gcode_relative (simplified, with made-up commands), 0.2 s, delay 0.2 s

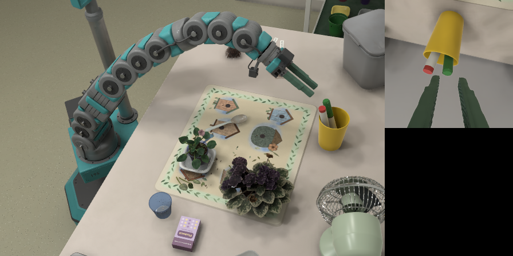R 520 644 926, 67 52 -54, -68 71 -16, 29. Camera 1307 101 1894, -63 15 -76, 35 93 -11

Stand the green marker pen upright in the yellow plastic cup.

G91 G1 X-3.3 Y-3.2 Z2.8 A-0.2 B0.5 C0.1 S28.7
